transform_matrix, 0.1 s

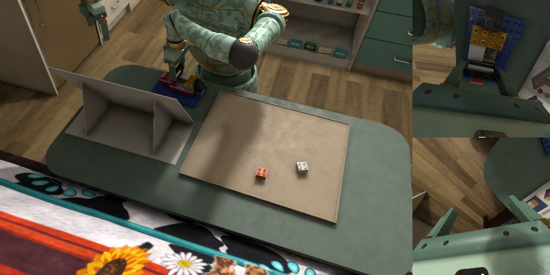R 455 -332 183, 0 0 -100, 35 94 0, 110. L 404 -14 82, 0 -1 -100, 99 11 0, 63. Base. Camera 1272 590 957, -56 -31 -77, -50 87 2
right matrix: -0.939 0.345 0.003 0.455 0.345 0.939 -0.001 -0.332 -0.003 0.000 -1.000 0.183; gripper: 0.110
left matrix: -0.109 0.994 -0.004 0.404 0.994 0.108 -0.009 -0.014 -0.009 -0.005 -1.000 0.082; gripper: 0.063
base: 0.000 0.000 0.000

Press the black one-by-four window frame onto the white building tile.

left matrix: -0.109 0.994 -0.003 0.404 0.994 0.109 -0.010 -0.013 -0.009 -0.004 -1.000 0.081; gripper: 0.053
